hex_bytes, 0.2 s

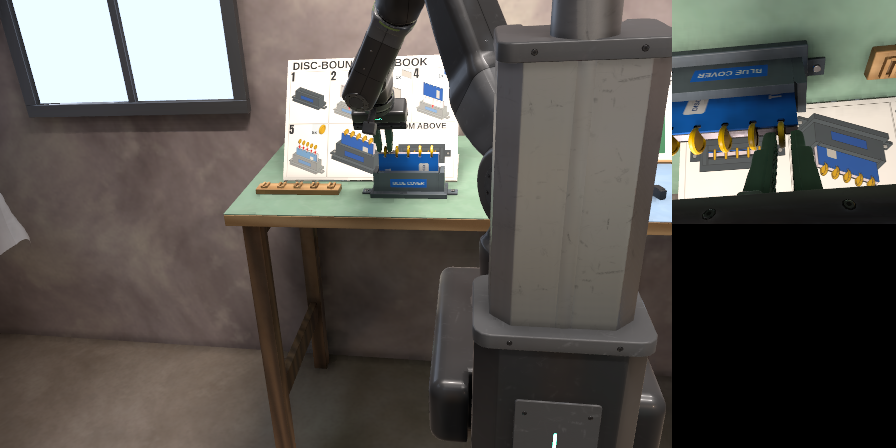R 75 437 1323, 10 87 48, -98 0 20, 12. Base. Camera 551, -3 42 90, 100 7 0

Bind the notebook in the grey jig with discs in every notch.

800800800800800800DFE800800800
